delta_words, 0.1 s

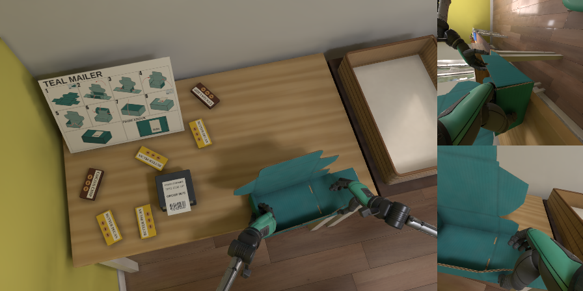R 393 1267 312, -46 88 -7, -14 1 99, 64, tips 13 7 124, 21 86 126, 4 85 125, -13 86 122, -27 88 109. L 126 1276 262, -21 71 67, -98 -13 -16, 4, tips 16 -39 123, 23 -58 126, 5 -56 124, -12 -55 120, -27 -55 109. Base. Camera 2121, 0 93 37, 100 0 0

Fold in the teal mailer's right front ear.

R left 25 up 1 away 14 tipaway 0 close 2t502502501i500500500m500500500l500500500 L left 1 down 3 near 1 tipnear 1 close 4t502474488i497521491m500505497r500500500l500500500
